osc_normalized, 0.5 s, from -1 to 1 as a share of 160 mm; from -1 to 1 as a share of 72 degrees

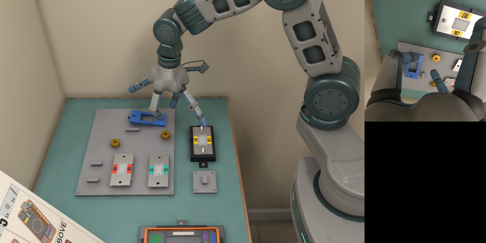R 477 -302 84, 8 0 -100, 53 84 4, 45, tips 0 -32 158, 124 0 138, 0 32 157, -124 0 138. Base. Camera 429 483 761, 0 -74 -68, -100 0 -1

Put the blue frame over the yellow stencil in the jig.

[0.279, -0.177, -0.029, -0.034, -0.028, 0.354, 0.44, 0.000, 0.000, 0.000, 0.000, 0.000, 0.000, 0.000, 0.000, 0.000, 0.000, 0.000, 0.000, 0.000, 0.000, 0.000]
